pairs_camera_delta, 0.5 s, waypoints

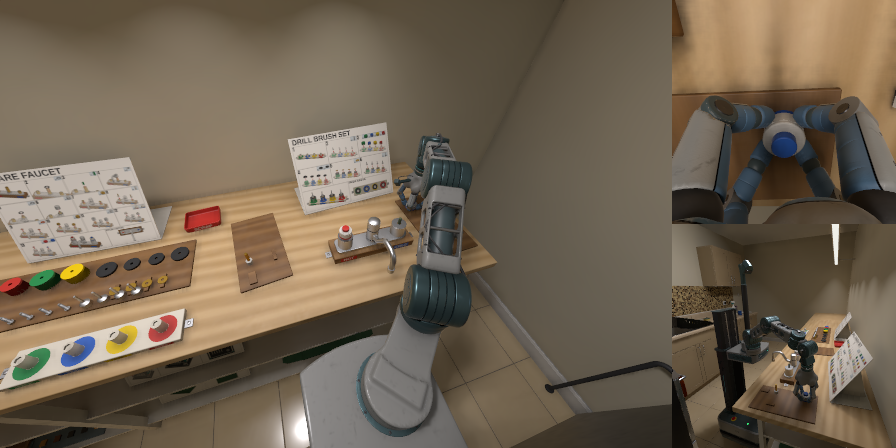R 320 -84 975, 0 68 73, 48 -65 60, 34, tips 0 -26 156, 26 0 157, 0 26 157, -26 0 157. Base. Head -16 47. Camera 683, 0 -68 -73

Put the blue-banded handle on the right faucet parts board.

position x=+0 y=+0 z=+1 rotation rx=+0.1 ry=+1.6 rz=+1.6 grip=+5 thumb thumb_x=+0 thumb_y=-4 thumb_z=+0 index index_x=+4 index_y=+0 index_z=+0 middle middle_x=+0 middle_y=+3 middle_z=+0 ring ring_x=-4 ring_y=+0 ring_z=+0 | head pan=+0.1 tilt=-0.1
